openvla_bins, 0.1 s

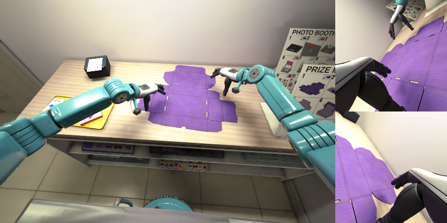R 265 -139 720, -11 39 91, -42 -85 32, 96, tips 15 -12 123, 21 106 124, 4 106 125. L -60 -52 665, 17 43 89, -68 71 -21, 96, tips 15 12 123, 21 -106 124, 4 -106 125. Base. Head 5 54. Camera 563, 0 -58 -81

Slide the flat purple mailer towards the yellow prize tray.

129 131 134 128 128 128 255 128 128 128 128 128 128 128 128 128 128 131 133 128 128 128 255 128 128 128 128 128 128 128 128 128 128 128 128 128 128
